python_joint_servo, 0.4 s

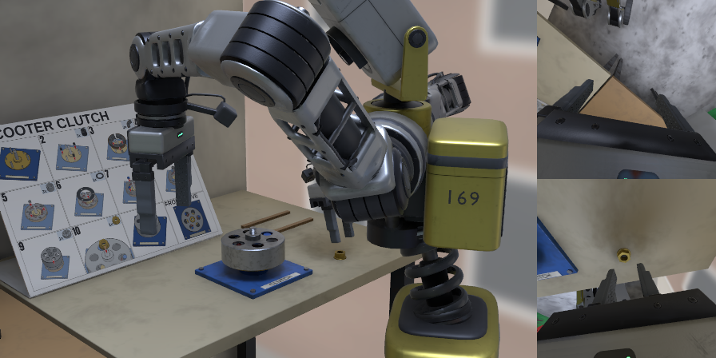R joints 91 106 -113 135 -93 83 57, 183 -360 55, -23 12 -97, -47 -88 0, 37. L joints -13 129 34 123 -50 82 -133, 318 248 297, 0 0 -100, 0 100 0, 110. Torso joints 432. Base. Camera -76 1138 618, 26 -92 -28, -96 -27 -1
right.servo_j([1.587, 1.851, -1.974, 2.360, -1.629, 1.445, 0.996])
right.gripper.move(0.037)
left.servo_j([-0.230, 2.253, 0.592, 2.152, -0.866, 1.427, -2.327])
left.gripper.move(0.110)
torso.move(0.432)
base.move(0.000, 0.000, 0.000)

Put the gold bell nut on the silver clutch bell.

right.servo_j([1.573, 1.843, -1.990, 2.355, -1.648, 1.419, 1.000])
